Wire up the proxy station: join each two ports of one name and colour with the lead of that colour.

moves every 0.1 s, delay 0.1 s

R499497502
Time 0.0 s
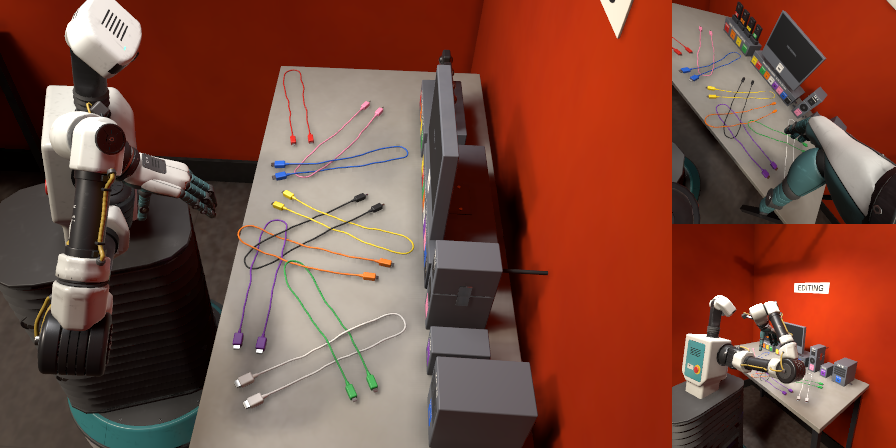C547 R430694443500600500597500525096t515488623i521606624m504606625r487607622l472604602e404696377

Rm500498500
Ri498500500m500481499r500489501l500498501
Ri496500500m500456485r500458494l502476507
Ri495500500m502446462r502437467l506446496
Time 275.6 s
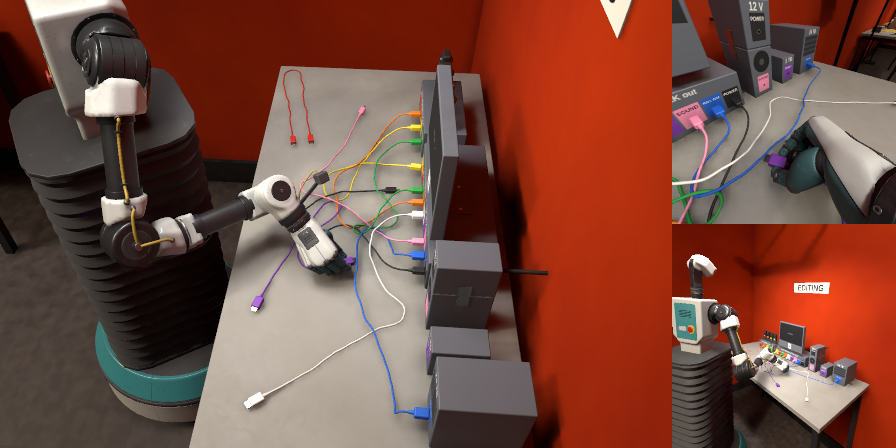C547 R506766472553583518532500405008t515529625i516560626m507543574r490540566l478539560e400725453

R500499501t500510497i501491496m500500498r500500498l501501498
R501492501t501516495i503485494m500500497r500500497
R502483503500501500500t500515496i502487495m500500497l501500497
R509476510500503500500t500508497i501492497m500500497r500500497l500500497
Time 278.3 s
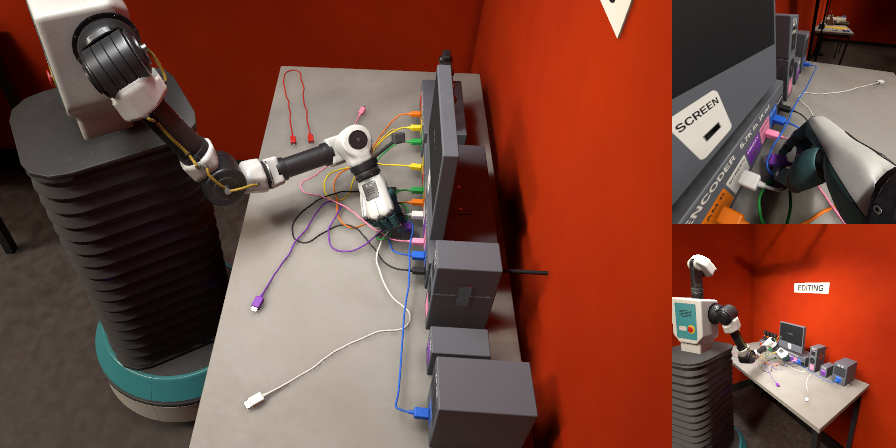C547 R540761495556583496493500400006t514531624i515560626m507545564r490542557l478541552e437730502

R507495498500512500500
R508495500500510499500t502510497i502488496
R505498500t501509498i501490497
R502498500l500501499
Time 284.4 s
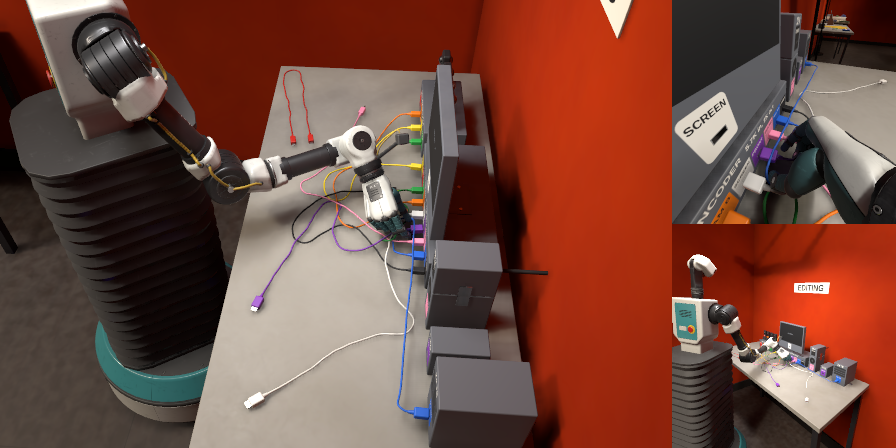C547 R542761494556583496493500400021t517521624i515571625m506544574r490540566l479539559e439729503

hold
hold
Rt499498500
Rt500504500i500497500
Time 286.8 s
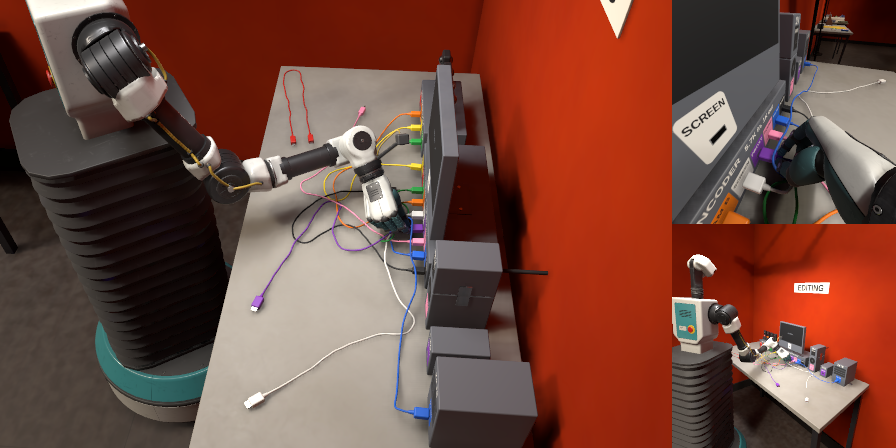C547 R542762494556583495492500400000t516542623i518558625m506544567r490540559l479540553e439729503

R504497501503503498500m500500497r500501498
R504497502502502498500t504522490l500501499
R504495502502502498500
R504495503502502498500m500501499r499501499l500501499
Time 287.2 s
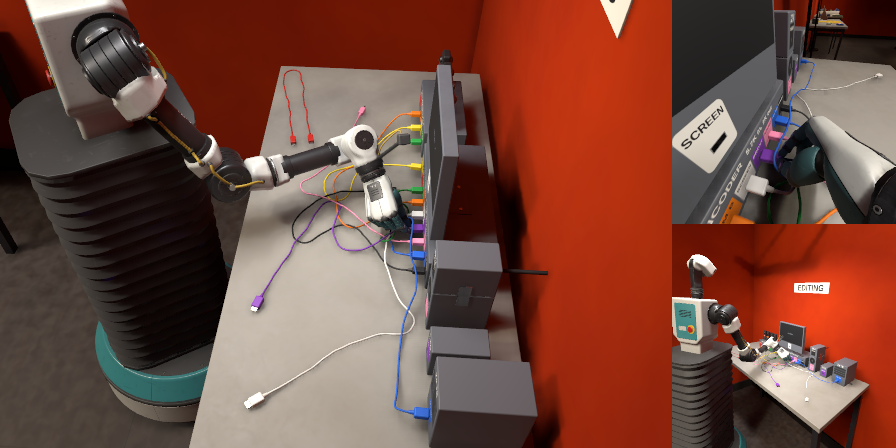C547 R543761494557582495488503401000t514543622i516558625m507544564r490541557l478541552e441728503

R505495503502502498500
R507496503502502498500
R509497503503502497500t505520491i505475489r500502499
R510497503503502497500
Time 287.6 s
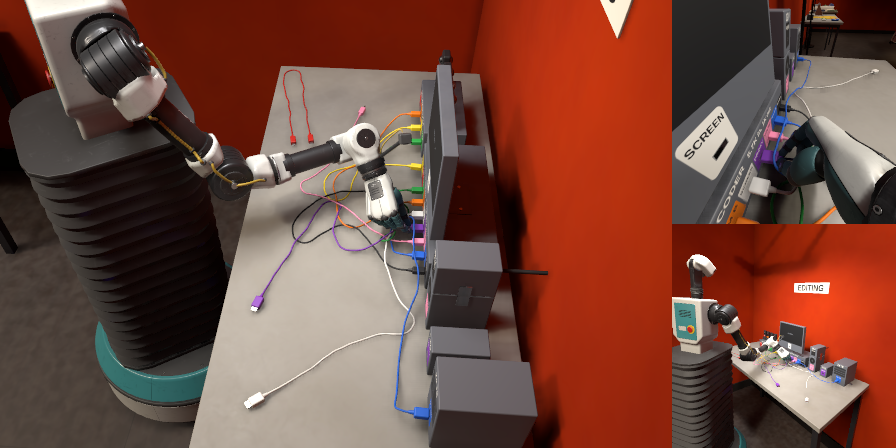C547 R543761494558581495483506402000t513544622i516559625m507545563r490542556l478542551e442728504

R510497503t505519492i504476490
R509497503501500498500t505517492i504477490
Rt505515494i504478491
Rt504513495i501480492
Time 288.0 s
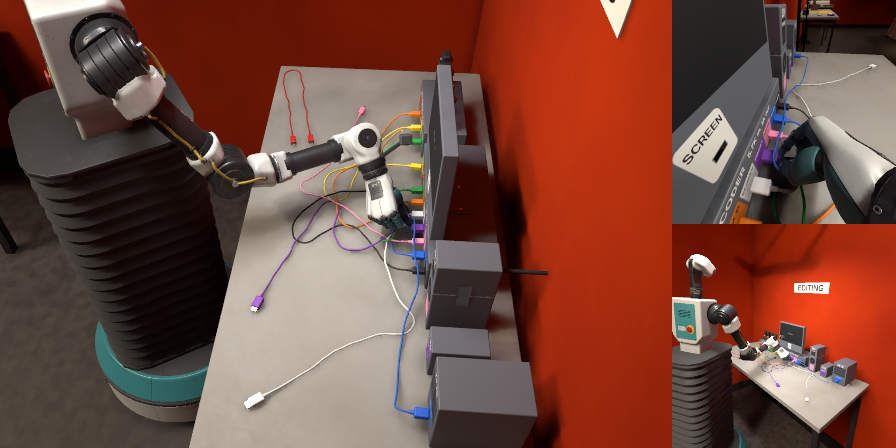C547 R543761495558581495481508402000t514544622i519560626m507545563r490543556l478542551e443727505

Rt503512495
Rt503512495i500481493
Rt505511496i503482494
R507497501t505509496i503484494r500500501
R502497500t504499499i501493497m500500502r500498504l501499503
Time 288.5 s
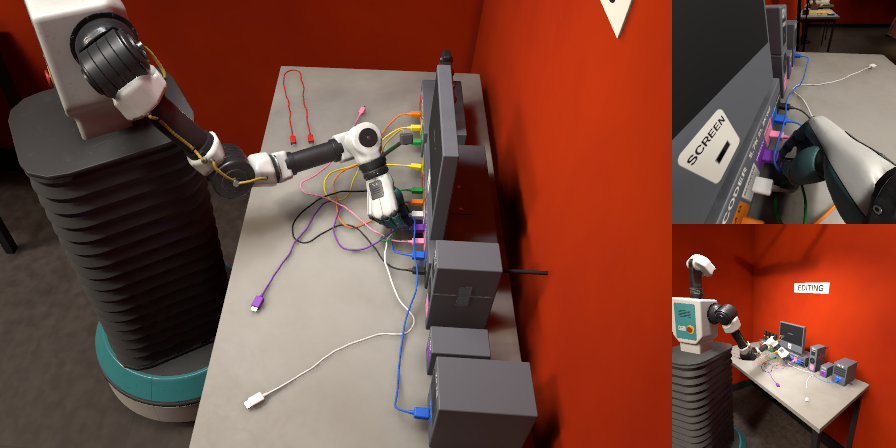C547 R543761495559581495481508402000t512544622i515560626m507545563r490543556l478542551e443727505

R500497500t503486502i500504500m500499507r500497508l501497505
R500497501t503482502i499510500m500499510r500498505l501498507
R499497501t502481502i499512501
R497496501t502486501i500510500m499500505r500500502l500500503
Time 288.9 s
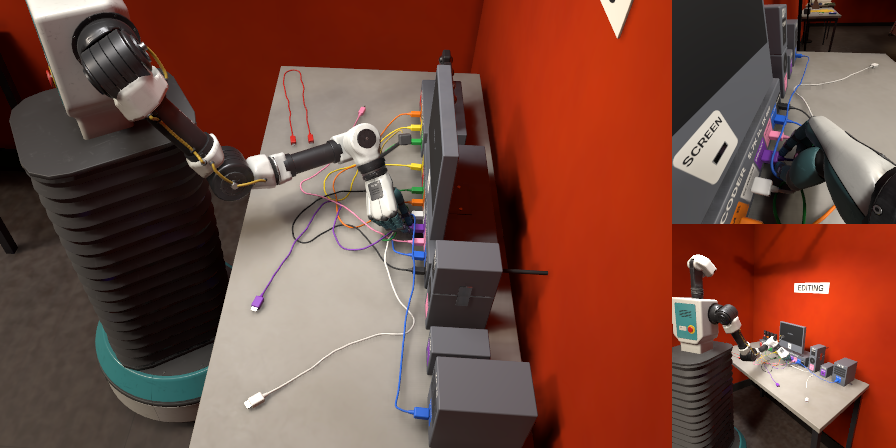C547 R543761495560580496482508402004t514534624i515563625m507544570r490540562l479539556e442728504

R492494501t502490500i500503500l500500502
R485489501500499500500i500499500m500500501r500500502
R478486500500496502500r500500502
R476486499500490505500t500496501
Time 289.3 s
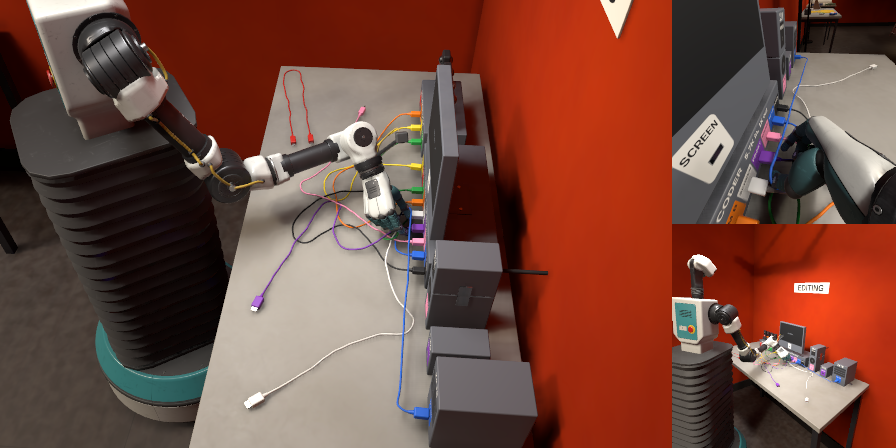C547 R541759495560580496483508402020t516522624i515571625m506544574r490540564l479539559e439729503

R474487496500485509500t500498501
R473488493499480512500
R473490492498476513500t499500500
R474492492497474514500t499504499i500495499
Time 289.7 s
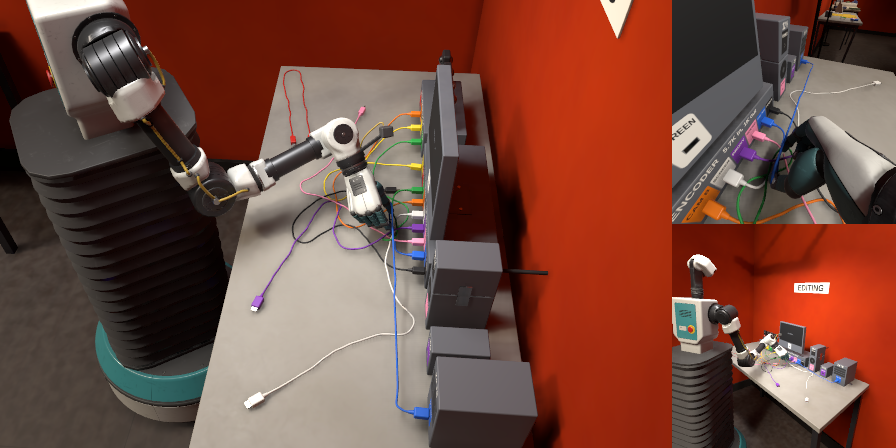C547 R530754494550586507501507400021t516520625i515570625m506544574r490540566l479539560e431733495

R475494491496473514500t500512498i501489498m500500497r500500498l500500498
R477495491494473514500t500503500i500501500m499500500r500500501l501500500
R478496491493473513500m500500501r500500501
R478496493492474512500t499497501i499506501l500500501
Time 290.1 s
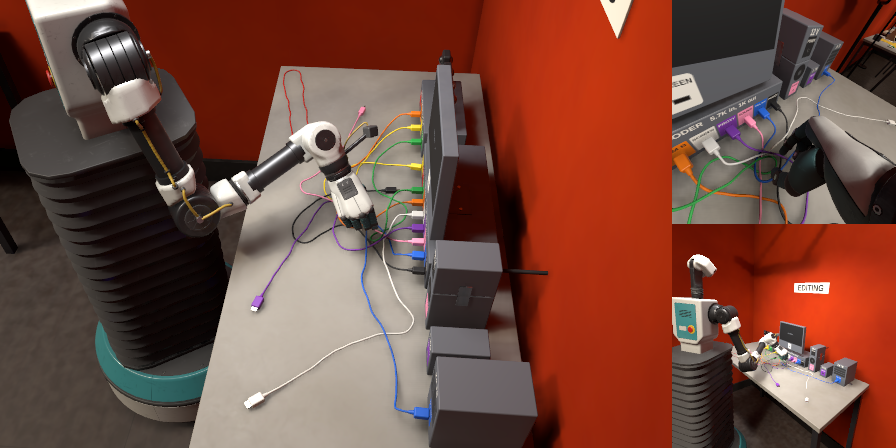C547 R519753490528594517536506407011t516527623i516563624m506544573r490540565l479539559e425733480

R478497493491474511500
R478498494490474511500
R478498494489473510500
R477499494489473509500
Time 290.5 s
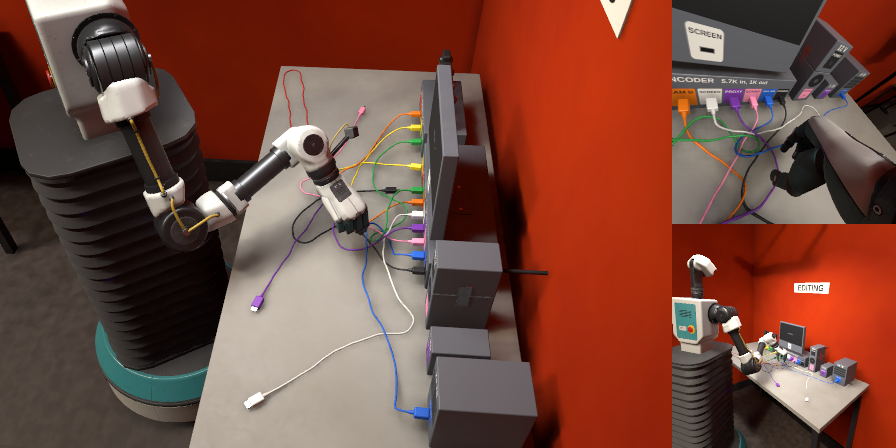C547 R510752487507599511567504426017t515524624i515569625m507544575r490540566l479539560e420730467

R476499494488474508500
R475500494487474506500
R475500494488476505500
R474500494489478504500
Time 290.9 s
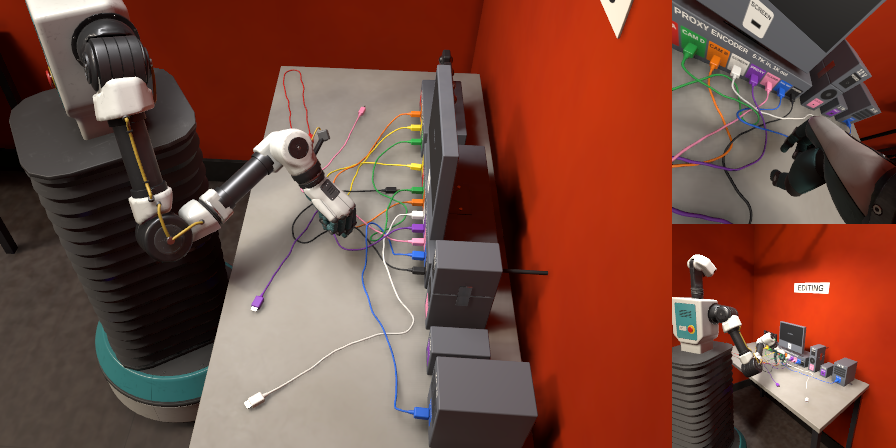C547 R500752483495600494589502455017t515524625i515569625m507544575r490540566l479539560e414726456

R475501494491482503500
R478501495493485501500
R483500496495490501500
R491499499497495500500
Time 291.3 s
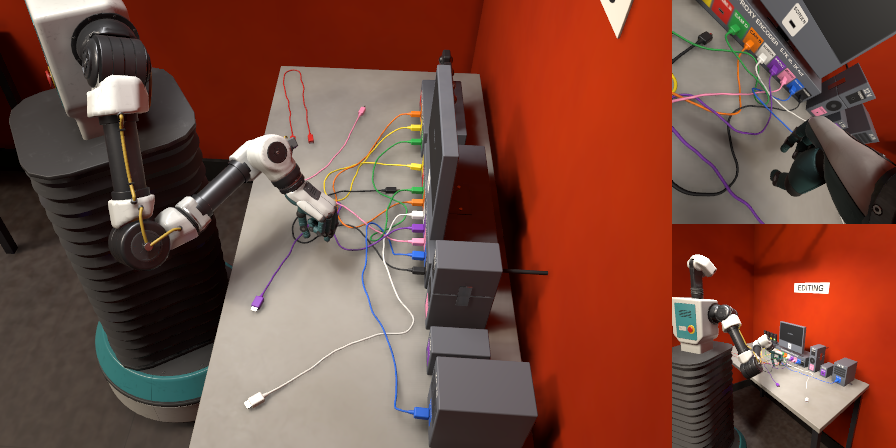C547 R490753480494598479598502480017t515524625i515569625m507544575r490540566l479539560e406719446

hold
hold
hold
hold
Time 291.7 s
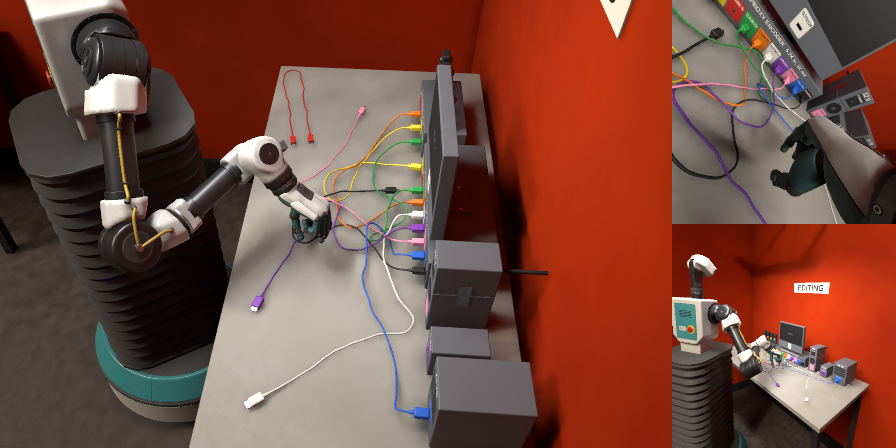C547 R487753479495597476599501485017t515524625i515569625m507544575r490540566l479539560e404718444

hold
R501500502
hold
hold
hold
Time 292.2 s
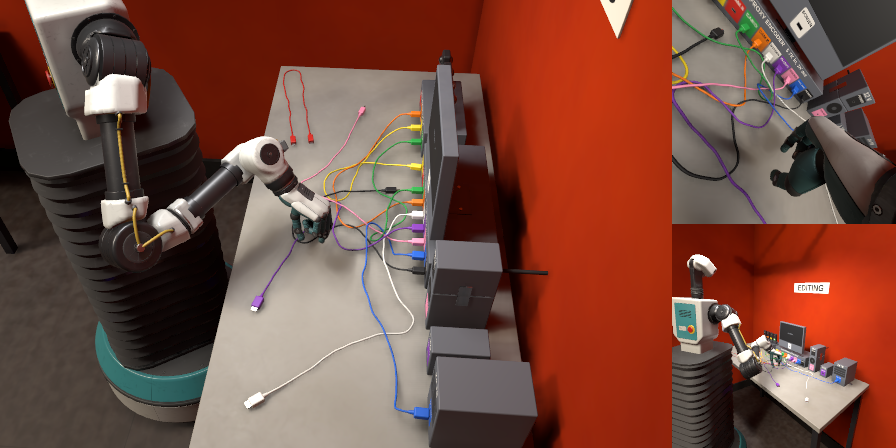C547 R488753479495597477599501485017t515524625i515569625m507544575r490540566l479539560e404718444

B497499496
B489497483
B477494465
B468492453
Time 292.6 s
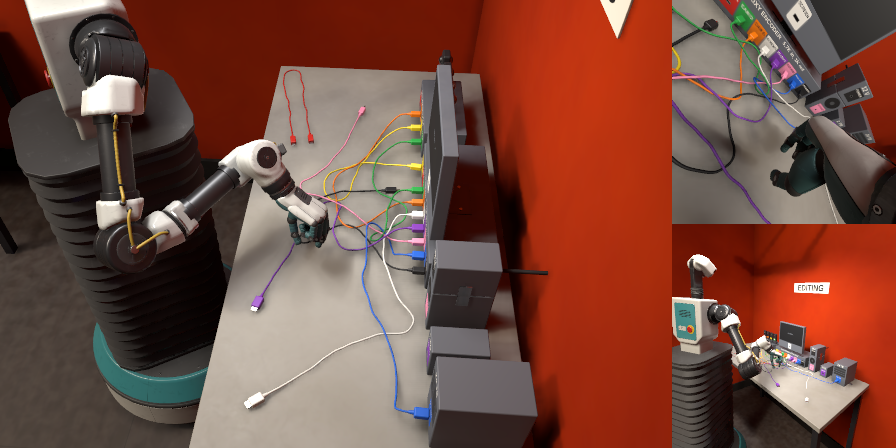C547 R485754474494597476598502481017t515524625i515569625m507544575r490540566l479539560e400718442

B467491450
B473493460
B485496477
hold
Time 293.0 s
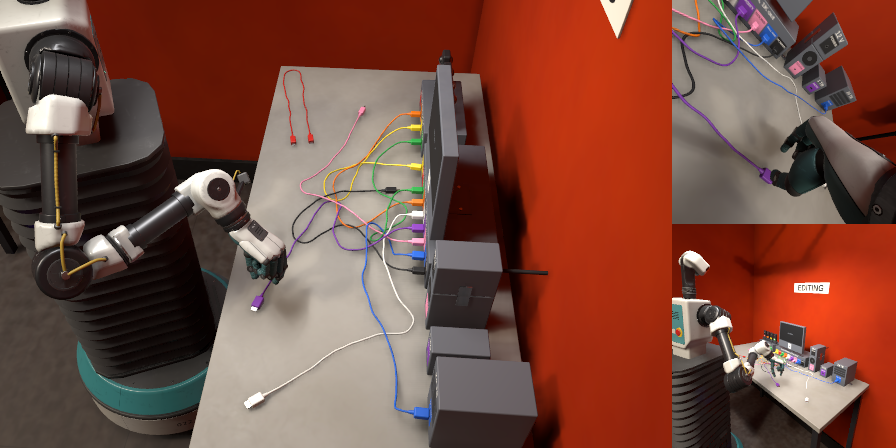C547 R463753450492597478595501469017t515524625i515569625m507544575r490540566l479539560e377718431

hold
hold
hold
R496499498500500500500
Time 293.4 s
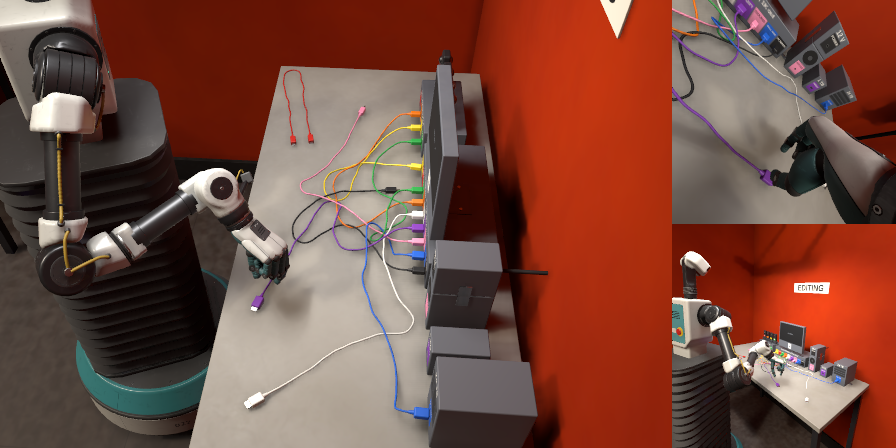C547 R465753452491597478595501468017t515524625i515569625m507544575r490540566l479539560e376719432

hold
R499498502
hold
hold
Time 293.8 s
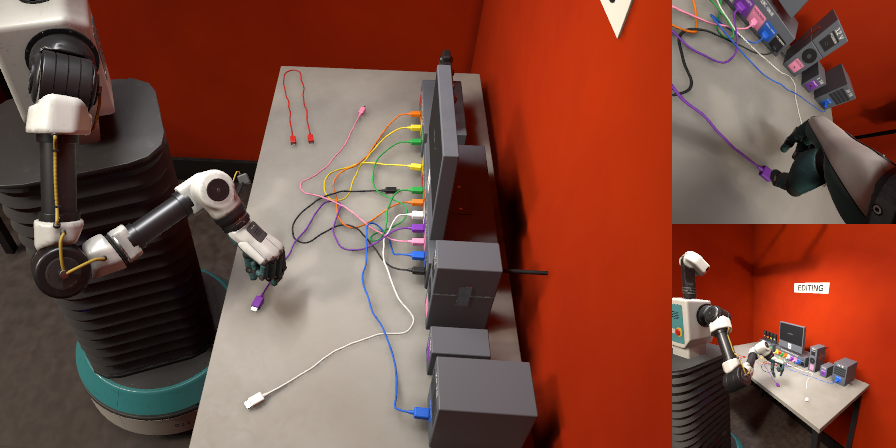C547 R464753451491597478595501468017t515524625i515569625m507544575r490540566l479539560e375718431

hold
R500501501t500499500i500501500
R497508499499501500500
R494517497498502500500
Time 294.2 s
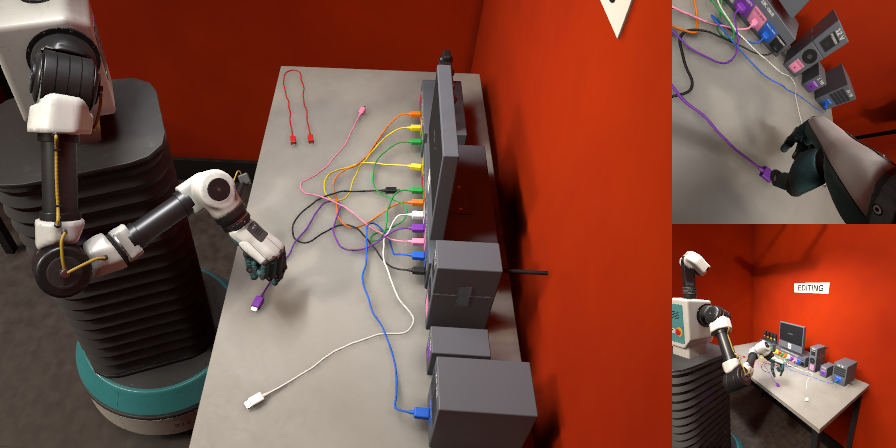C547 R464754451491597478595501468018t515524624i515570625m507544575r490540566l479539560e375719431

R493523496498502499500
R494524495499502499500
R496520496
R498514498
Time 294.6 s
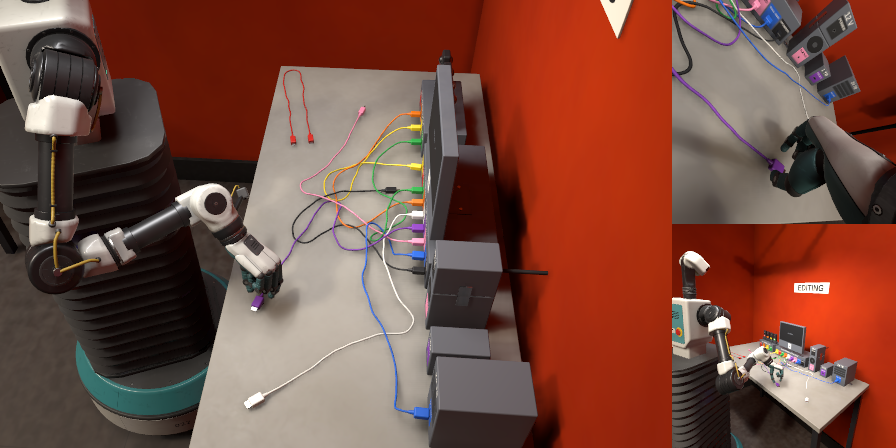C547 R461763449491597476594500466018t515523624i515570625m507544575r490540566l479539560e369722436

R499507500
R500502501
hold
hold
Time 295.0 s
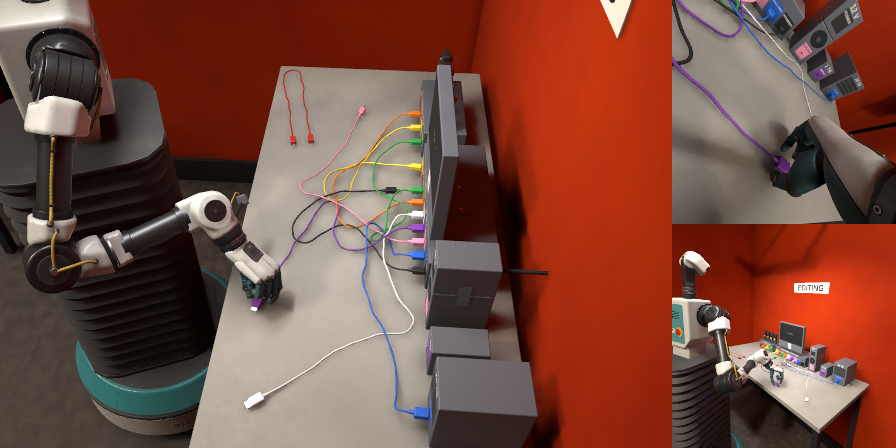C547 R461766448491597476594500465018t515523624i515570625m507544575r490540566l479539560e368722437

hold
R499499500t500506500i500495500
R498500499
Rt500505500i500495500
Rt500505500i500495500
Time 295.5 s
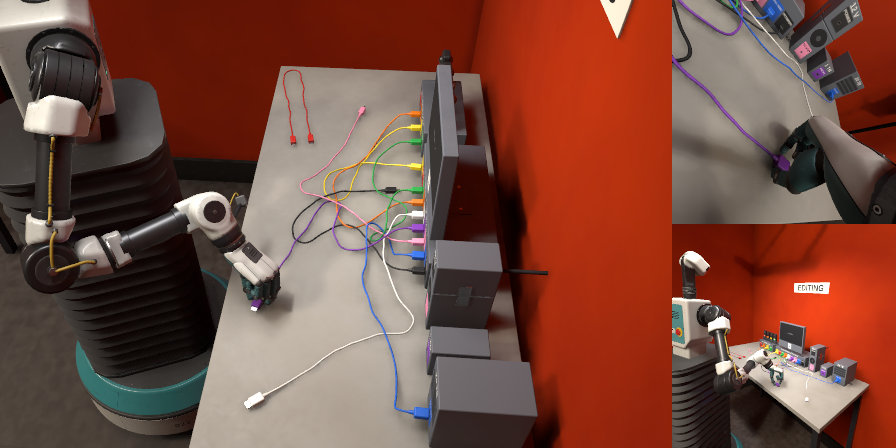C547 R460766448491597476594500465012t515528625i515566625m507544575r490540566l479539560e367721436

Ri500495500
Rt500505500i500494500
R500500501t501501500i501494500
R500499501t501506498i501493498m500500499r500500499l500500499
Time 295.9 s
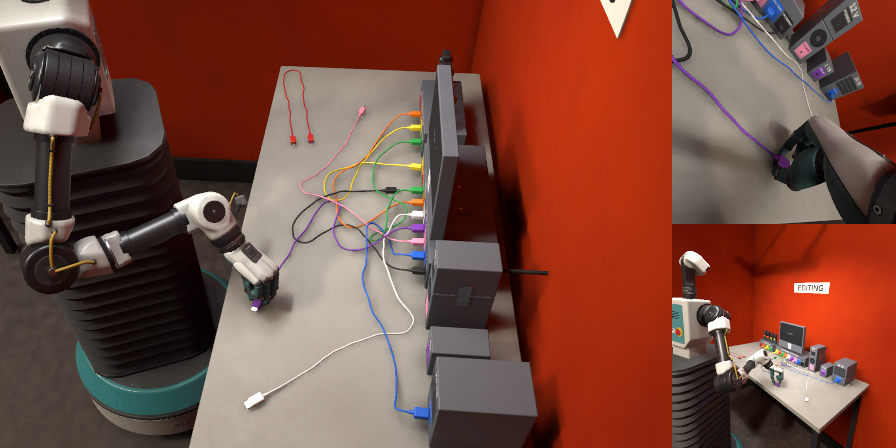C547 R460766448491597476594500465007t515531625i515563626m507544575r490540566l479539560e367721436

R501492501t501513496i502487495m500500497r500500497l500500497
R504484502499499500500t502519493i503483493l501500497
R509482504499493500500t501513496i502489496m500500497r500500497
R514487506500486501500t501508498i501494498m500500497r500500497l501501498
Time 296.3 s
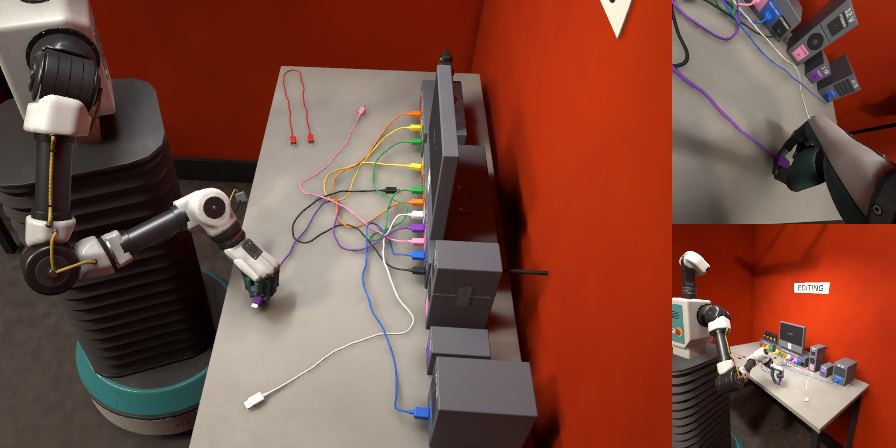C547 R461762448492597475594499467005t515532624i515561625m507544572r490540563l479539557e368720434

R518492507500478501500i501493498m500500497l501500498
R520497508500474500500m500500497r500500497l500500498
R520500508500471500500i501491498m500500497l500500498
R519501508500469500500t501510497i502490497m500500497r500501497l500500498
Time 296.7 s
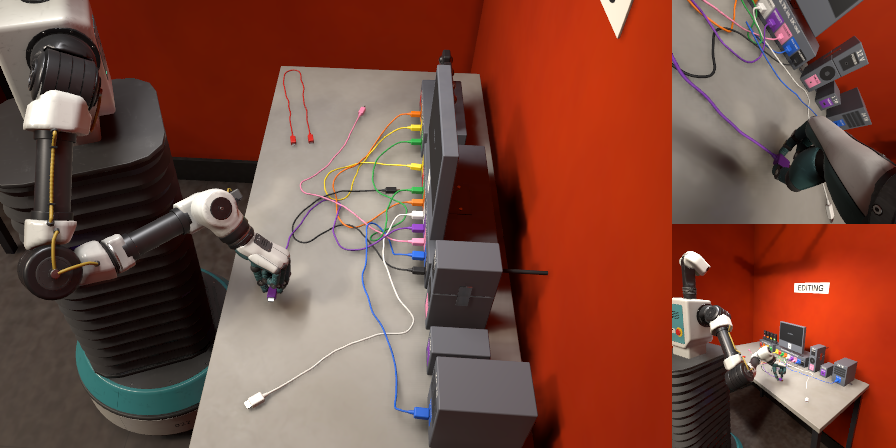C547 R469760450499596474600500497006t515532624i515562625m507544568r490540560l479540555e374712424

R518501508500468500500t501512496i502488496m500500497l500501498
R517501508501468500500t501514495i502487495m500500497r500501498l500501498
R517501507501469500500t501516495i502485495
R517502506501469500500t502517494i503484494m500501498r499501499l500501499
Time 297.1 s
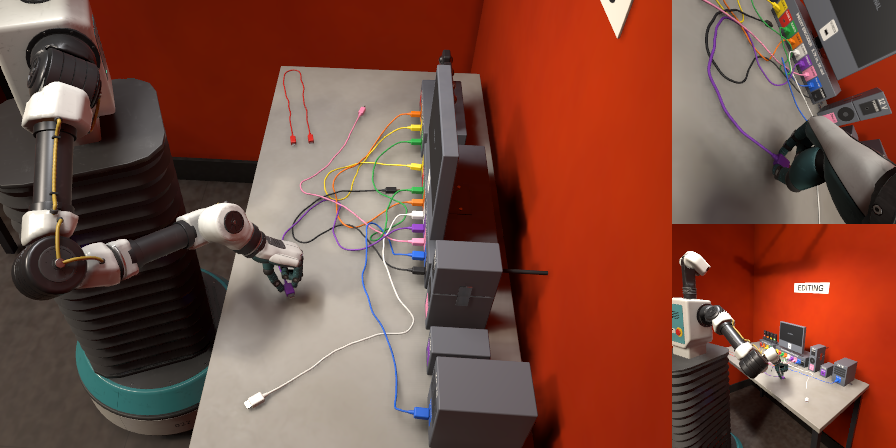C547 R476761452510596476591501540005t515532624i516561625m507544564r490541557l479541552e384695412

R516502506500471500500t502517495
R514501505500473500500r500501499l500501499
R513501505500474499500r500501499
R513501504500475499500
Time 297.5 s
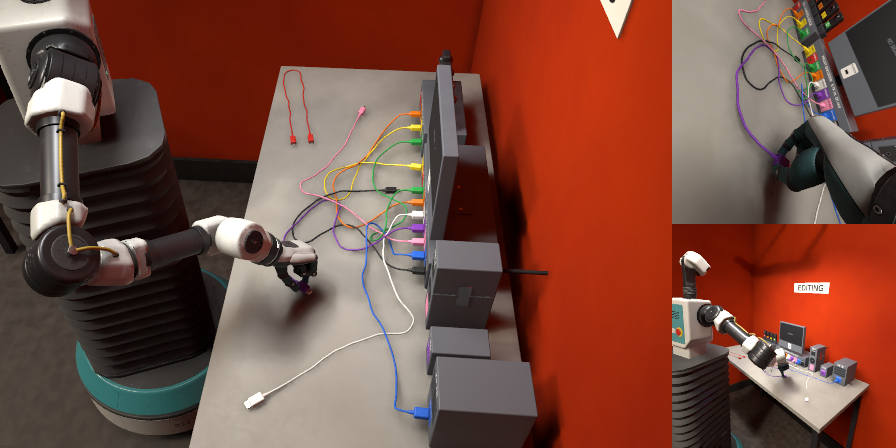C547 R482762454519597482568501573005t515533624i517561625m507545563r490542556l478542551e392686408

R513501504500477500500
R512500504500476501500
R513500505500474500500t502514495i501486495r500501500
R515501505500472500500t502516495i501484495
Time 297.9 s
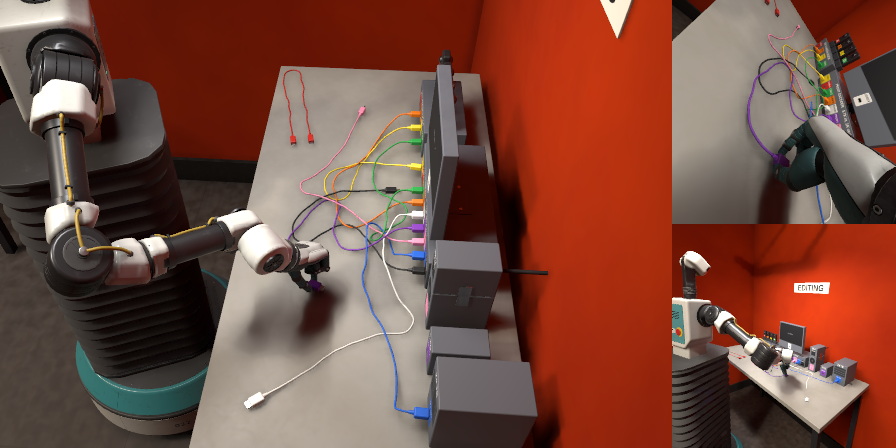C547 R488763455524596489541501591005t515533624i517561625m507545563r490543556l478542551e397690411

R517502506500470500500i502484494
R518501507500469500500
R519501508500471500500i503483494
R519501507500474500500
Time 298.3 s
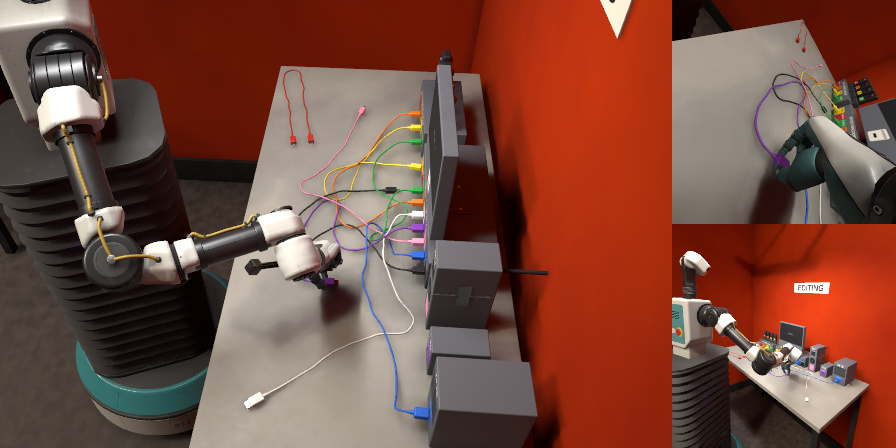C547 R496764458527596500501500600005t515533624i516561625m507545563r490543556l478542551e406703421

R517501506500478500500t502514495i502486495
R515501505500483500500t502512496i502488496
R513501505499490500500t501507498i501493498
R512500505499495500500
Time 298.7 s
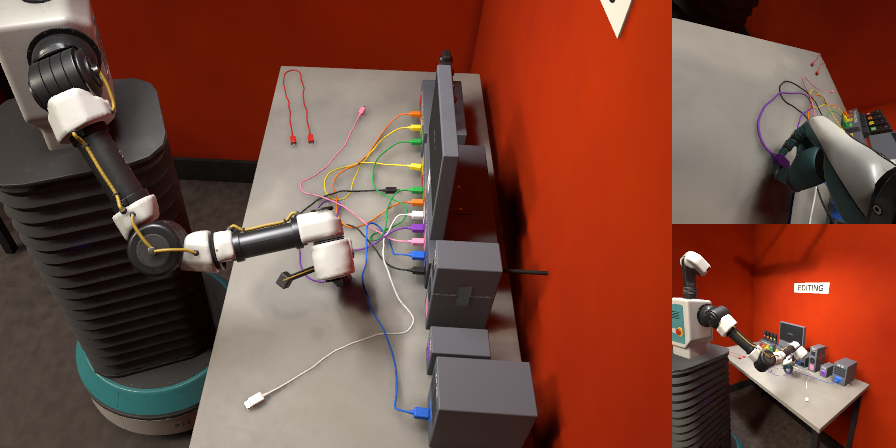C547 R503765461526596508473499596006t515532624i516561625m507545563r490543556l478542551e420711437

R507499503
Rl500500501
hold
hold
hold
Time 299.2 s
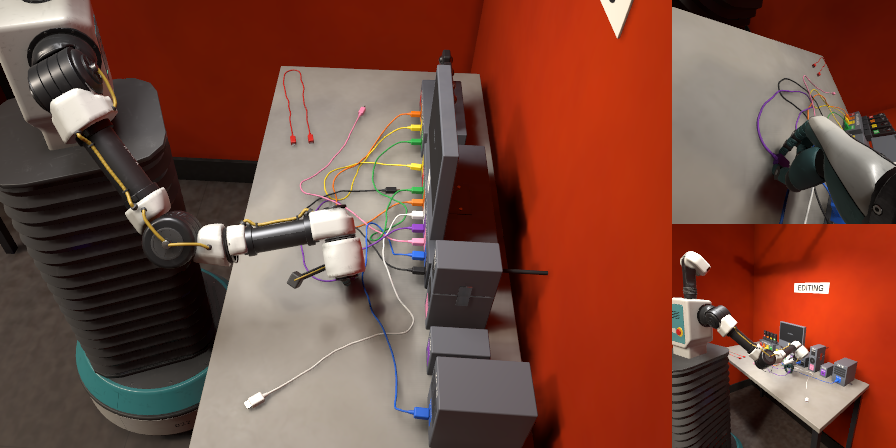C547 R506766461525596508470500595006t515532624i516562625m507545563r490543556l478542551e425712442

hold
R498498500
R497498500
hold
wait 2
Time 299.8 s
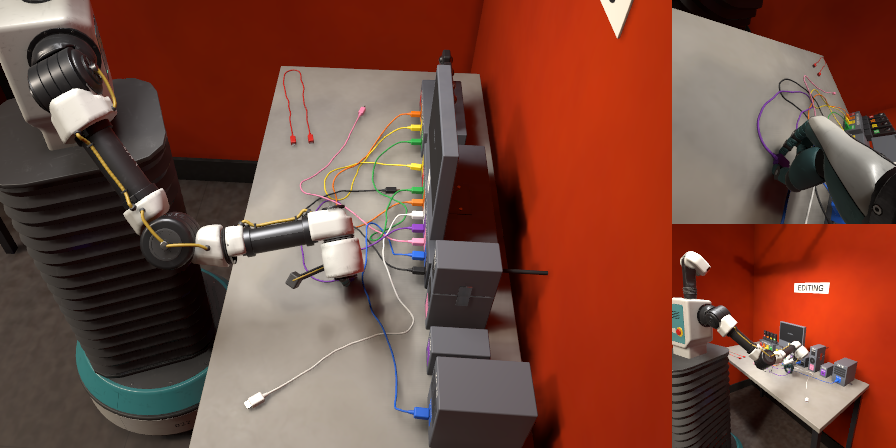C547 R505766461525596508470500596006t515532624i516562625m507545563r490543556l478542552e425712441

Rt500504499i500496499
Rt500501500i500499500
Rt500498500i500502500
Rt500496500i500504500
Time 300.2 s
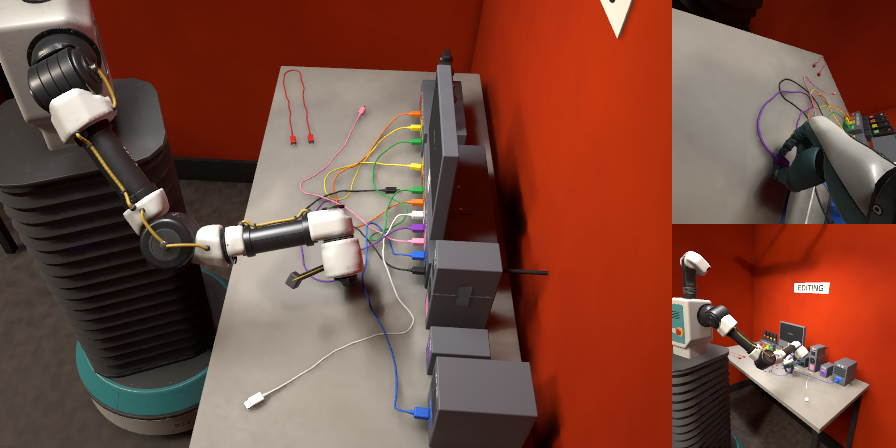C547 R505766461525596508470500596007t515531624i515563626m507545563r490543556l478542552e425712441

Rt500492500i500508500m500500502r500499502l500499501
Rt500493500i500507500m500498504r500498503l501498503
Rm500498508r500497504l501498505
Rm499499507r500499505l500500504
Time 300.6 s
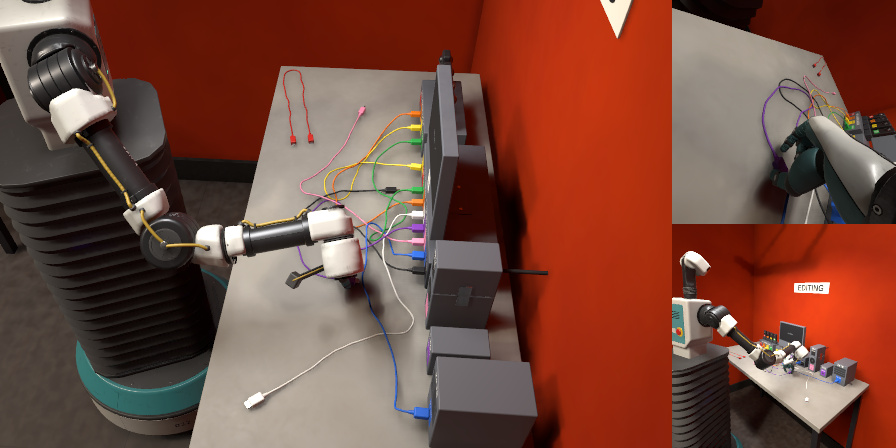C547 R505766461525596508470500596018t515524624i515570626m507544566r490542559l478540554e425712441

Rm499500506l500500503
Rm500500502r500500504
R499497500m500500502r500500502l501500501
R499496500m500501502r500500502l501500501
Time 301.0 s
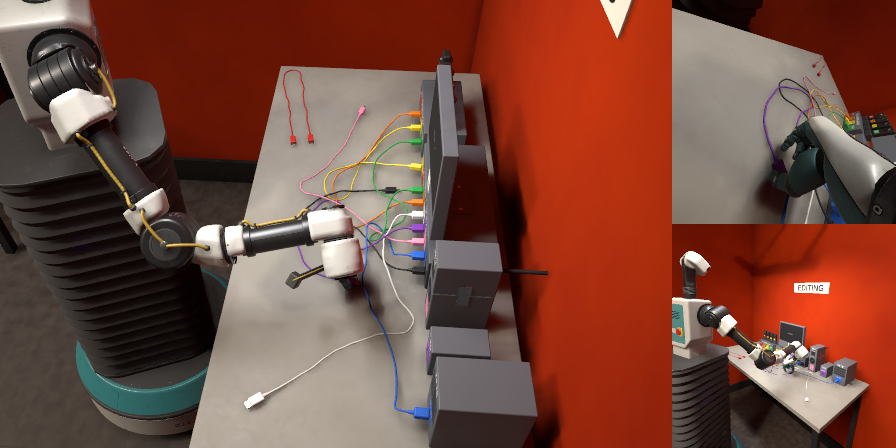C547 R505766461525596508470500596019t515523624i515571626m506543573r490541564l478540557e425712441

R499491501r500500502
R498484501500501501500l500499501
R498481501500505502500
R499485500499512503500l500499501
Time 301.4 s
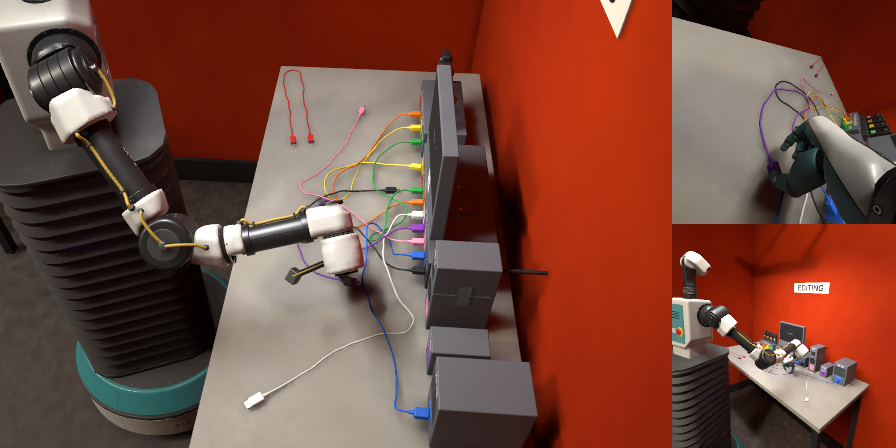C547 R505762461525597508472500596020t515523624i515571626m506544574r490541566l479539559e425711440

R499491501499519504500
R499494501499525506500
R499494502500528507500
R499494502501530508500
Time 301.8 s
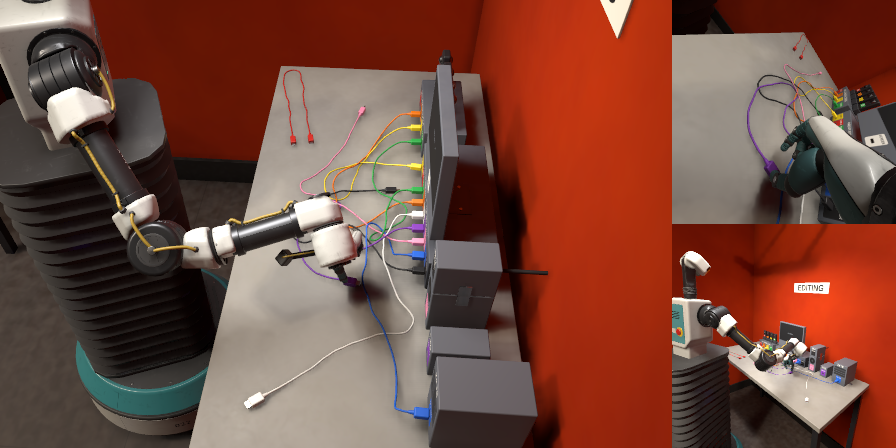C547 R505759461519598500500500600020t515523624i515571626m506544574r490541566l478539559e421710436

R499494501501531508500
R499494501502531507500
R499494501503530507500
R498495501504530507500
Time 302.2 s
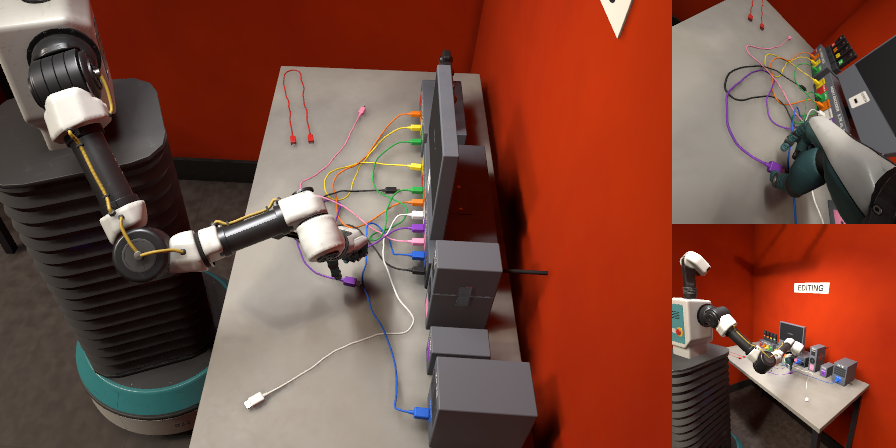C547 R504757461507600497541500591020t515523624i515571626m506544574r490541566l478539559e415709431

R498496501505531507500
R498496500505531506500
R498495499506530505500
R498495500506530504500
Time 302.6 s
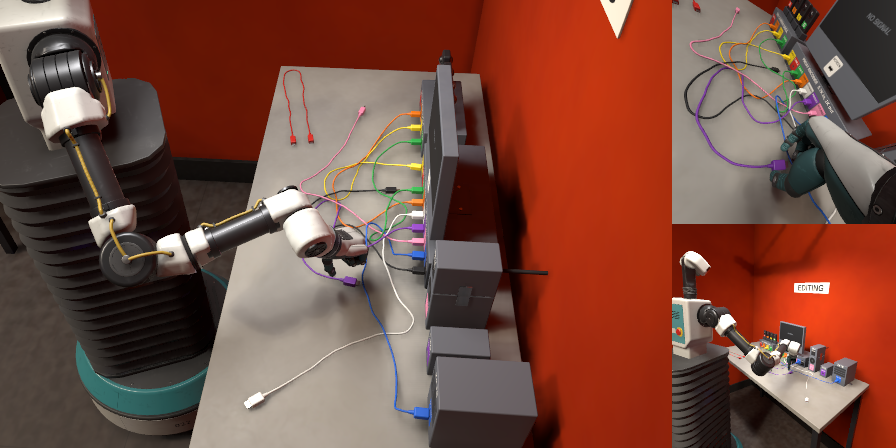C547 R504756461498600503575500566020t515523624i515571626m506544574r490541566l478539559e410709428

R497496500507531504500
R497497500507531503500
R496497500508531503500
R496497500508531502500
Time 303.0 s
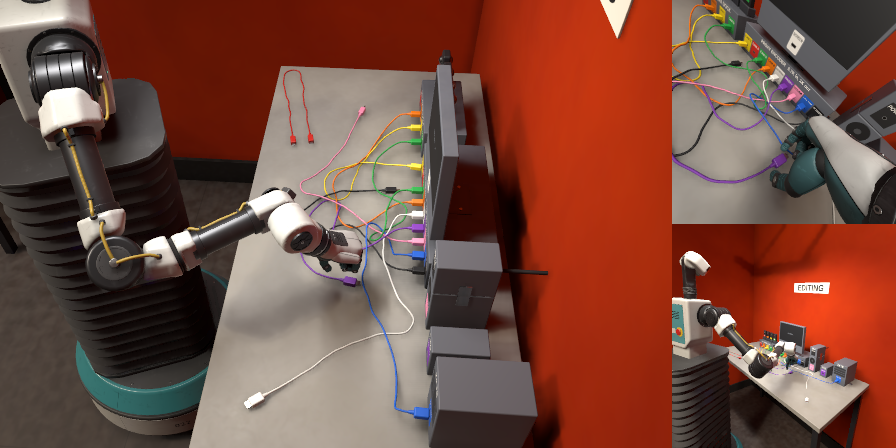C547 R503755461496599514596500529020t515523624i515571626m506544574r490541566l478539559e404709425

R496497500508531501500
R496498500508530500500
R495498500508530499500
R494498500508530498500
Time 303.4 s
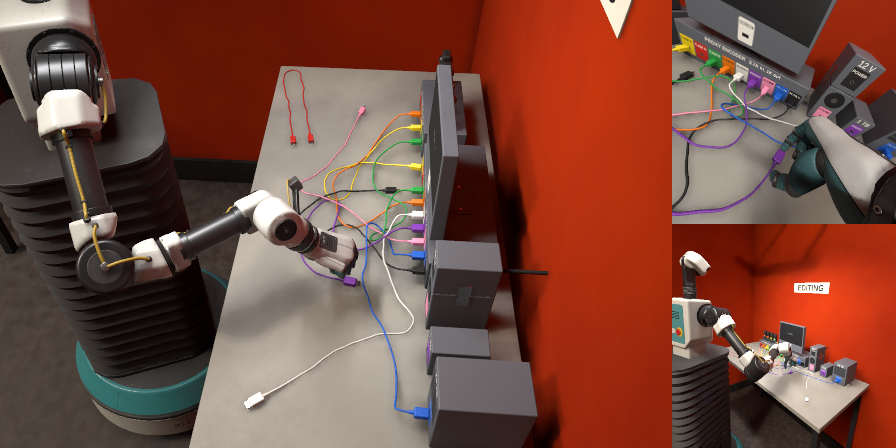C547 R501754461504597526599500486020t515523624i515571626m506544574r490541566l478539559e399711426

R495498500508531497500
R495499500507531497500
R494499501507530496500
R494498502506531495500
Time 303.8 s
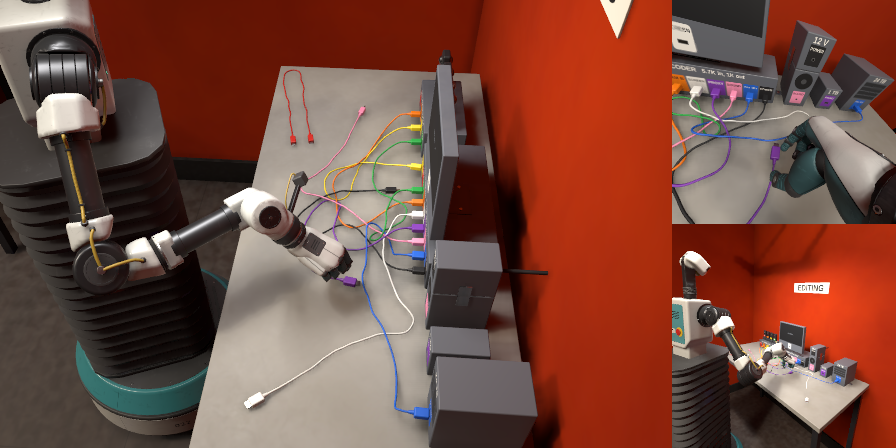C547 R500754461520593531584500446020t515523624i515571626m506544574r490541566l478539559e393718432

R494498502506531495500
R494499502505530494500
R494500502504529494500
R494500502503528494500
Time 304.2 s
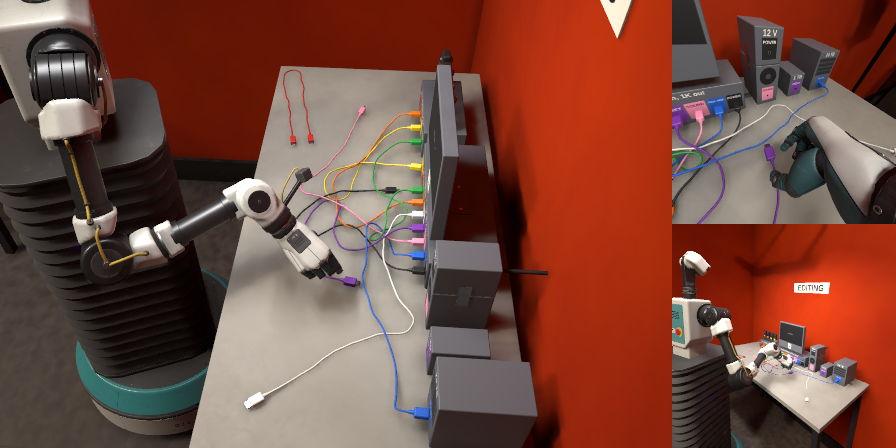C547 R498753461540588526554500416020t515523624i515571626m506544574r490541566l478539559e389729447

R494500502502525494500
R495501502501521495500
R497502502501516496500
R501503502501510497500
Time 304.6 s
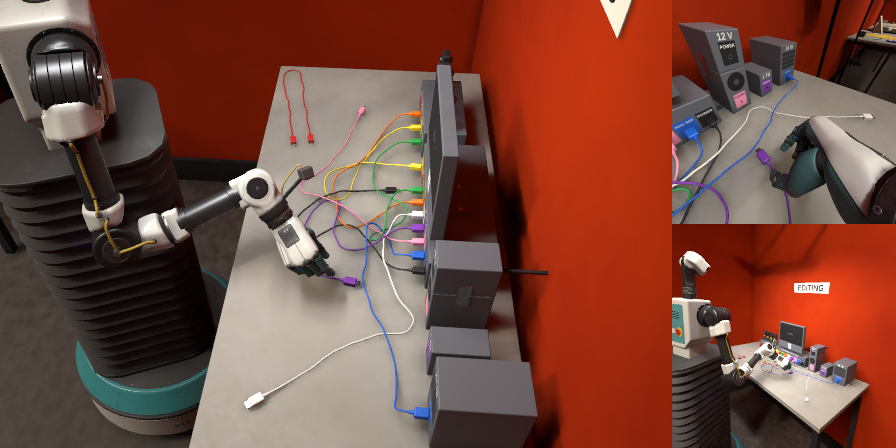C547 R496754461553584513524500403020t515523624i515571626m506544574r490541566l478539559e389735463

R502504501500505499500
hold
hold
hold
